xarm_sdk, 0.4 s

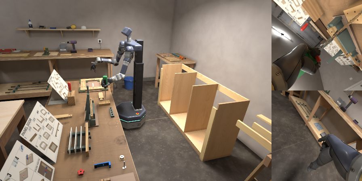R 540 -364 40, 10 -2 -100, 53 -84 7, 72, tips 15 -12 123, 15 105 124, 6 43 74, -10 40 66, -21 39 60. L 469 734 230, 31 95 2, -95 31 10, 0, tips 17 -37 119, 21 -50 122, 5 -43 120, -12 -46 120, -29 -56 110. Base. Camera 602 2332 924, -26 -87 -42, -96 27 3
right.set_servo_cartesian([539.7, -363.9, 40.2, 175.9, -4.0, 32.5])
right.set_gripper_position(635)
right.move_thumb(14.8, -12.2, 123.0)
right.move_index(15.4, 105.5, 123.8)
right.move_middle(6.4, 43.4, 73.9)
right.move_ring(-10.1, 40.2, 65.9)
right.move_little(-21.3, 39.0, 59.6)
left.set_servo_cartesian([469.1, 733.9, 230.5, 78.7, 83.9, 150.5])
left.set_gripper_position(0)
left.move_thumb(16.8, -36.7, 119.5)
left.move_index(20.7, -50.1, 122.3)
left.move_middle(5.1, -43.0, 119.8)
left.move_ring(-11.8, -45.6, 120.2)
left.move_little(-29.1, -55.5, 109.9)
base.move(0.0, 0.0, 0.0)

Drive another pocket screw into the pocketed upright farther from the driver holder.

right.set_servo_cartesian([539.7, -364.0, 40.1, 175.9, -4.0, 32.5])
right.set_gripper_position(636)
right.move_thumb(14.6, -12.5, 122.9)
right.move_index(14.7, 105.4, 123.4)
right.move_middle(6.3, 43.4, 74.0)
right.move_ring(-10.2, 40.1, 65.9)
right.move_little(-20.4, 38.2, 58.9)
left.set_servo_cartesian([473.9, 736.5, 226.2, 80.9, 83.9, 152.7])
left.move_thumb(15.3, -60.0, 110.2)
left.move_index(19.4, -34.1, 114.8)
left.move_middle(5.1, -43.1, 119.4)
left.move_ring(-11.6, -44.7, 119.9)
left.move_little(-27.7, -51.8, 108.6)
base.move(0.0, -0.2, 0.0)
